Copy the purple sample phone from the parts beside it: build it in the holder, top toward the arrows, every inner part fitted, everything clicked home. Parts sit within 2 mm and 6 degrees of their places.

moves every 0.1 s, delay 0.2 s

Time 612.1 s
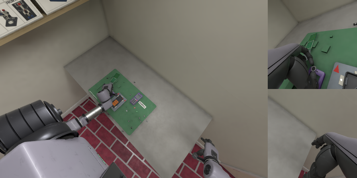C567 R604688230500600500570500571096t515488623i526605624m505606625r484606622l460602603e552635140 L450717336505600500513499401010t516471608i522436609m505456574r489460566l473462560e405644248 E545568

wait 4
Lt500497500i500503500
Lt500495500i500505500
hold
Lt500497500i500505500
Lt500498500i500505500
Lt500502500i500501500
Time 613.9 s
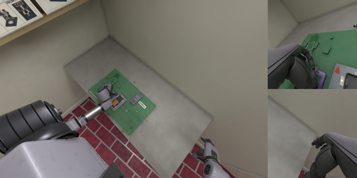C567 R604688230500600500570500571096t515488623i526605624m505606625r484606622l460602603e552635140 L451712336506600500513500401003t515468608i522443610m505456570r489460562l473462556e403643248 E545568

L533484467500512500500
L533501466500513500500m500500497r500499498l500499498
L527515472500510500500
L517523483499506500500
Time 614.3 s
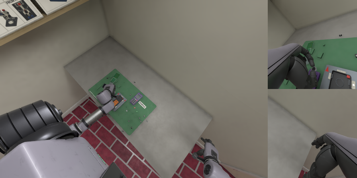C567 R604688230500600500570500571096t515488623i526605624m505606625r484606622l460602603e552635140 L461703325505600500499500400003t515468608i522443610m505456566r489460559l473462554e411644234 E545568

L508523492m500499499r500498499l500499499
L502516498
L500509500500501499500
L500504500
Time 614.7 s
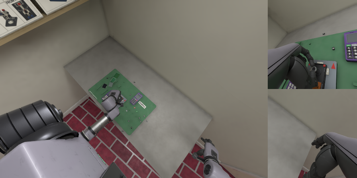C567 R604688230500600500570500571096t515488623i526605624m505606625r484606622l460602603e552635140 L468712319505600499491500400003t515468608i522443610m505456564r488458557l473461552e417644230 E545568

L500501500
hold
hold
L500503501
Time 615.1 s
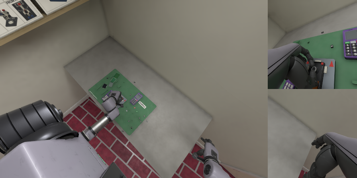C567 R604688230500600500570500571096t515488623i526605624m505606625r484606622l460602603e552635140 L468713319506600499490500401004t515468608i522443610m505455564r488457557l472461552e417644230 E545568

L500506501
L500506501
hold
L500501500
hold
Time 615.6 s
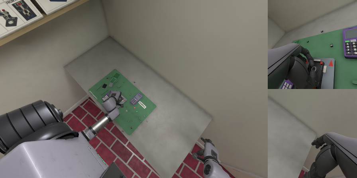C567 R604688230500600500570500571096t515488623i526605624m505606625r484606622l460602603e552635140 L468715319506600499490500401004t515468608i522443610m505455564r488457557l472461552e417645231 E545568

hold
hold
L500501500
L500502500
hold
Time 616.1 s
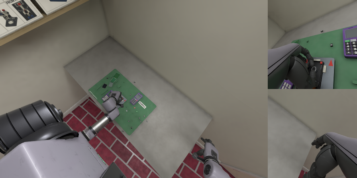C567 R604688230500600500570500571096t515488623i526605624m505606625r484606622l460602603e552635140 L468715319506600499490500401004t515468608i522443610m505455564r488457557l472461552e417645231 E545568

hold
Lt500498500i500502499
Lt500500499i500499500
Lt500501500
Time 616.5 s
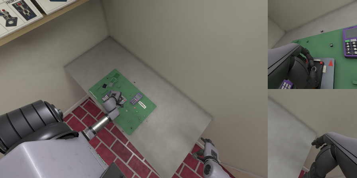C567 R604688230500600500570500571096t515488623i526605624m505606625r484606622l460602603e552635140 L468715319506600500490500401004t515468609i522443610m505455564r488457557l472461552e417645231 E545568

hold
Lt500502500i500498500
Lt500502500i500497500
Lt500505500i501493501
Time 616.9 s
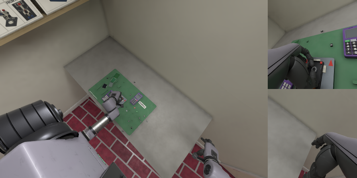C567 R604688230500600500570500571096t515488623i526605624m505606625r484606622l460602603e552635140 L468716319506600500490500401005t515469608i522443609m505455564r488457557l472461552e417645231 E545568

Lt500503500i501491501m500501505r500502504l500501503
Lt500501500i501491501m500500506r500501505l500501505
Li501492501m500500506r500501505
L500499501m500500505r500501505l500501504
L500497501i500495502m500501504r500501504l500501503
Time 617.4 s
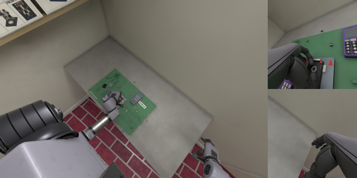C567 R604688230500600500570500571096t515488623i526605624m505606625r484606622l460602603e552635140 L468716319506600499490500401011t515472608i522437608m505456569r488459561l473462556e417645231 E545568

L501492501r500501503
L501485501i500498502m500500502
L500486500i500502500
L500493500i499504499
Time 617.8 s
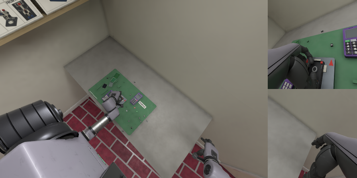C567 R604688230500600500570500571096t515488623i526605624m505606625r484606622l460602603e552635140 L468713319506600500490500401013t515472608i523432610m505457573r489460565l473463559e417644231 E545568

hold
hold
Li500501500
L500497500t500505500i500496500
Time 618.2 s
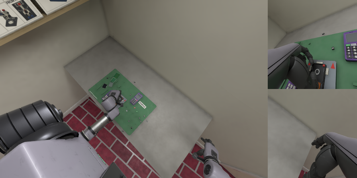C567 R604688230500600500570500571096t515488623i526605624m505606625r484606622l460602603e552635140 L468710319506600499490500401011t515472608i523435609m505456574r489460566l473463559e417644230 E545568

L500493500t500509501i501492500
L499490505500496500500t500510501i501489500
L496487514499490501500t500509501i501491500
L495487526499483501500t500505499
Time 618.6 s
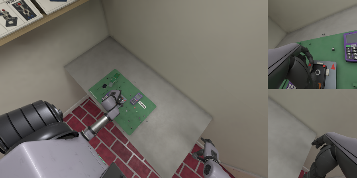C567 R604688230500600500570500571096t515488623i526605624m505606625r484606622l460602603e552635140 L468709319506600499490500400020t515478609i523430609m505456574r489460566l473463559e417644230 E545568

L493490536499476501500i500498500
L492494541498472501500
L491496545497470501500
L491497547497468501500
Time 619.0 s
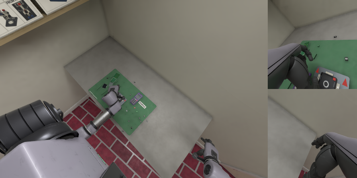C567 R604688230500600500570500571096t515488623i526605624m505606625r484606622l460602603e552635140 L465704331505600499519498402029t515484608i524423610m505456574r489460566l473463559e420648244 E545568

L490499547498468501500
L490501547498468500500
L490503547498468500500
L491505545498470500500
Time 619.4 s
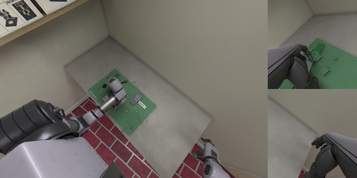C567 R604688230500600500570500571096t515488623i526605624m505606625r484606622l460602603e552635140 L461703350506600497560494421030t515484608i524423610m505456574r489460566l473463559e428650267 E545568

L492507538498474500500
L493511530498478500500
L495514521499485500500
L497514513500491500500
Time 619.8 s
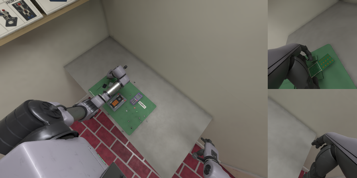C567 R604688230500600500570500571096t515488623i526605624m505606625r484606622l460602603e552635140 L457706368508600497588491452030t515484608i524423610m505456574r489460566l473463559e438645287 E545568

L499509505
L500505501
L500502500
hold
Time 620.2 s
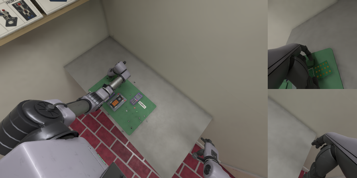C567 R604688230500600500570500571096t515488623i526605624m505606625r484606622l460602603e552635140 L456711373509600497592491463030t515484608i524423610m505456574r489460566l473463559e442643291 E545568

hold
L500509499
L501517499
L502517499
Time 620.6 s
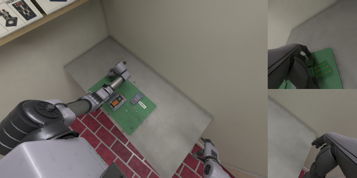C567 R604688230500600500570500571096t515488623i526605624m505606625r484606622l460602603e552635140 L456712373509600498592491463030t515484608i524423610m505456574r489460566l473463559e442643291 E545568

L501511500
L500507501
L500505500
hold
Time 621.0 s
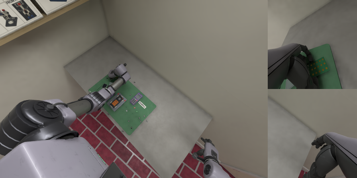C567 R604688230500600500570500571096t515488623i526605624m505606625r484606622l460602603e552635140 L456718373509600498592491463030t515484608i524423610m505456574r489460566l473463559e445643292 E545568

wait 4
L500501499
Li500501500
hold
hold
Lt500497500i499503500
Lt500496500i499505500
Lt500496500
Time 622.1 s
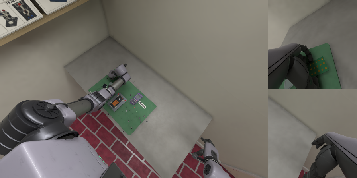C567 R604688230500600500570500571096t515488623i526605624m505606625r484606622l460602603e552635140 L456719373508600498592491462029t515484608i524423609m505456574r489460566l473463559e445643292 E545568

Lt500495500i499505500
Li499505500
Lt500499500i500501500
Lt501499500i500503499m500500499r500500499l500500499
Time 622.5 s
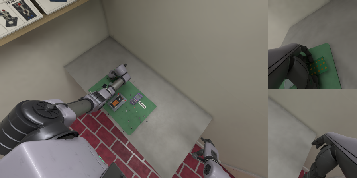C567 R604688230500600500570500571096t515488623i526605624m505606625r484606622l460602603e552635140 L456718373508600498592491463023t515480608i523427610m505456574r489460566l473463559e445643292 E545568

Lt501497499i500504498m500500497r500500497l500500497
L500499499
L500495499t501496499i500505499m500500497r500500497
L500487498501503500500i500504499m500500497r500500497l500500498
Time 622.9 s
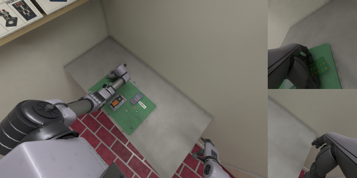C567 R604688230500600500570500571096t515488623i526605624m505606625r484606622l460602603e552635140 L457718373509600498592491463023t516480608i523428609m505456572r489460563l473463557e445643292 E545568

L501479496501509500500t500498500i500503500m500500497
L501477490500517500500m500500497r500499498l500499498
L501480484500525501500
L501484480501530501500
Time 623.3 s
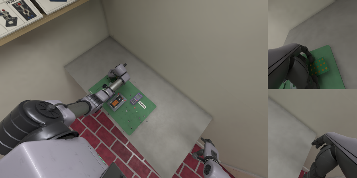C567 R604688230500600500570500571096t515488623i526605624m505606625r484606622l460602603e552635140 L457711370508600497587491451023t516480608i523428610m505456568r489460560l473462555e438645287 E545568

L502488479501533500500t500497499
L502491479500534500500i500503498m500500499l500499500
L501493479501534500500t500496499i500504498r500499499l500499499
L501494479501534499500m500500498r500499498
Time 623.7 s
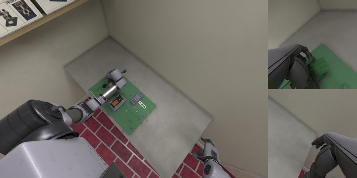C567 R604688230500600500570501571096t515488623i526605624m505606625r484606622l460602603e552635140 L458705362505600495555493417022t515480608i523428610m505456567r488459560l473462554e424648274 E545568

L502495478501535499500l500500499
L502496478501535499500m500499498l500500499
L502497478500535499500
L502498478500535499500
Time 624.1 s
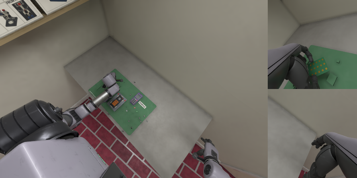C567 R604688230500600500570501571096t515488623i526605624m505606625r484606622l460602603e552635140 L458703352503600495508495400023t515480608i523428609m505456565r488458558l473461553e410646265 E545568

L502498479501534499500
L501498478500534499500
L501499478500535498500
L502500479500535498500
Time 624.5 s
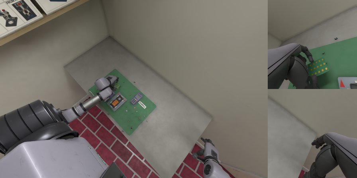C567 R604688230500600500570501571096t515488623i526605624m505606625r484606622l460602603e552635140 L459702343500600495458495409023t515480608i523428609m505455565r488458558l472461553e396640262 E545568

L502500479500534498500
L502501479499533498500
L501502478499535499500
L501502479499534499500
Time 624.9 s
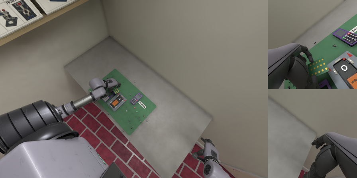C567 R604688230500600500570500571096t515488623i526605624m505606625r484606622l460602603e552635140 L460702334499600496419497441023t515480608i523428609m505455565r488458558l472461553e386632266 E545568

L501502479499534499500
L501503479499535499500
L502504479498535499500
L502505478498535499500
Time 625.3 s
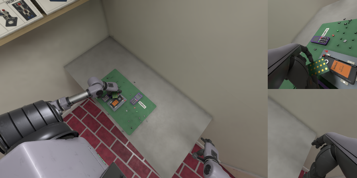C567 R604688230500600500570500571096t515488623i526605624m505606625r484606622l460602603e552635140 L460703324498600497401497488023t515480608i523428609m505455565r488458558l472461553e382628272 E545568

L502506479498534499500
L501507480498532499500
L502508482498529499500
L501511486498523500500
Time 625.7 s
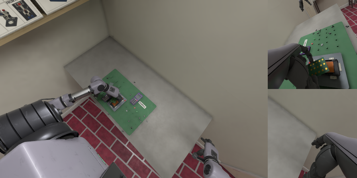C567 R604688230500600500570500571096t515488623i526605624m505606625r484606622l460602603e552635140 L461705315498600497407499537023t515480608i523428609m505455565r488458558l472461553e387631274 E545568

L501514490499517500500
L501515493499511501500i500503499
L501513497499505501500t501497499
L500509500t501498499i500502499m500501502r500500501l500500501
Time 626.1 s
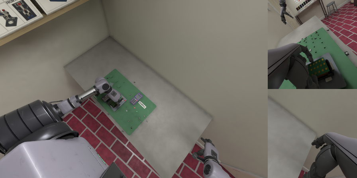C567 R604688230500600500570500571096t515488623i526605624m505606625r484606622l460602603e552635140 L461711310497600496420500560023t515480608i523428609m505455565r488458558l472461553e395637272 E545568

hold
L500501500m500501503r500501502l500500502
Li500502500
hold
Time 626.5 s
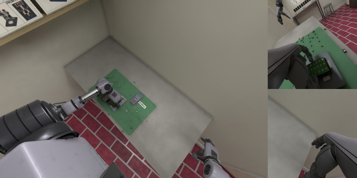C567 R603688230500600500570500571096t515488623i526605624m505606625r484606622l460602603e552635140 L461713310497600496421500561023t515480608i523428609m505456567r488458559l473461554e397639272 E545568

hold
hold
L499499501
hold
